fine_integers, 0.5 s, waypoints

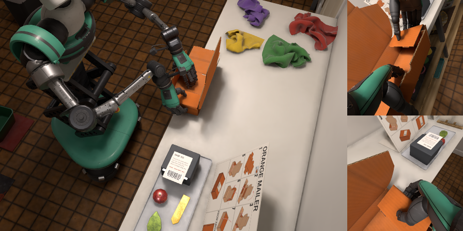R 585 -67 877, 34 53 -77, 32 -84 -43, 45, tips 17 19 124, 21 80 125, 4 77 125, -13 75 121, -28 76 109. L 518 96 819, 0 7 -100, -82 57 4, 96, tips 15 12 123, 21 -106 124, 4 -106 125, -12 -107 122, -28 -104 102. Base. Camera 819 -864 2073, -18 51 -84, 94 34 0
58513,-6711,87684,-25364,-3080,-5848,4455,1699,1862,12392,2055,7955,12543,413,7678,12450,-1259,7492,12142,-2776,7642,10943,51771,9601,81878,-14356,27554,1041,9600,1522,1227,12275,2078,-10599,12396,382,-10598,12480,-1248,-10731,12200,-2821,-10399,10246,0,0,0

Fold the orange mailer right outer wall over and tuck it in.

58265,-5419,86510,-26753,-3809,-4978,2691,1548,2418,12386,2078,7316,12502,413,7478,12450,-1256,7115,12140,-2781,7265,10947,51475,9838,80141,-14518,27918,1847,8508,1493,653,12375,2075,-10608,12392,503,-9501,12837,-1246,-10733,12201,-2815,-10419,10254,-5,-4,1
